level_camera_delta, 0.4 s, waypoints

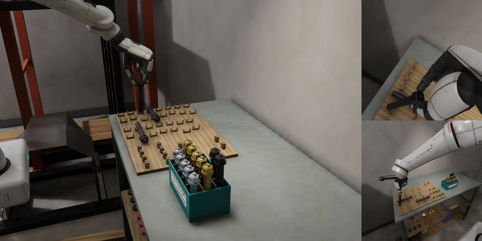R -176 384 1315, -2 99 12, 95 -1 32, 7, tips 21 47 176, 23 87 177, 10 64 89, -15 61 79, -31 60 72. Base. Camera 553, -1 40 92, 100 3 0

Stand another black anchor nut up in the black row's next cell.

R500456504501500500493t502513496i502489497m500500500r500500500l501500500 B500500500
